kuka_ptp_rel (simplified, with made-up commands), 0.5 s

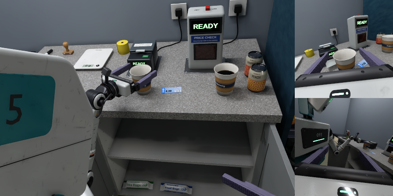R joints 32 34 -3 116 -51 85 -42, 332 -87 1065, -24 97 -7, 97 24 5, 128. L joints 16 23 32 122 -158 63 -2, 552 524 1018, 94 32 -10, 32 -95 0, 128. Torso joints 245. Camera 129 -267 1553, 38 70 -61, 82 -56 -13

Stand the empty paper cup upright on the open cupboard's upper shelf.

L: PTP_REL {A1 -1.20, A2 -1.56, A3 -0.81, A4 -2.65, A5 -0.74, A6 -4.37, A7 -1.11}
